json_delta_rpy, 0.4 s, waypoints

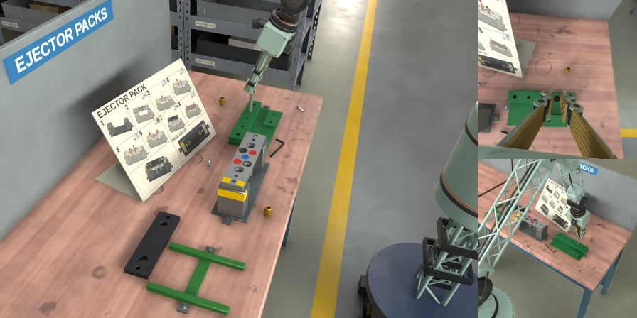R -49 -816 134, -4 -33 -94, -99 10 0, 16. Camera 1184 -546 821, -76 -18 -63, -28 96 6

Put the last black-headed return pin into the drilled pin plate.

{"arm": {"position": {"x": 41.9, "y": 9.0, "z": 61.5}, "rotation": {"roll": -0.2, "pitch": 0.0, "yaw": 4.0}, "grip": 0.00}}
